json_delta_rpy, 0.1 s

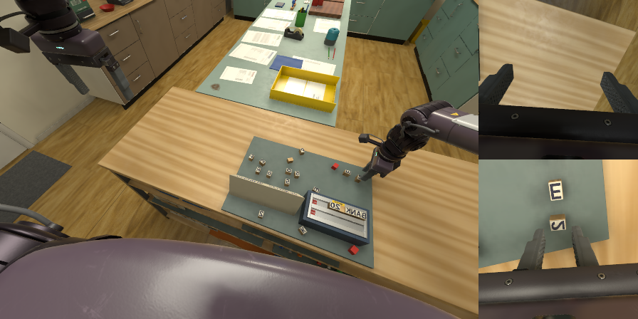R 541 -392 68, -1 0 -100, 93 -36 -1, 33. L 432 397 397, 0 0 -100, 0 100 0, 110. Base. Camera 125 13 662, 55 10 -83, 19 -98 0

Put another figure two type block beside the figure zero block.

{"right": {"position": {"x": -0.2, "y": 0.6, "z": -4.7}, "rotation": {"roll": 0.1, "pitch": -0.4, "yaw": 0.5}}}
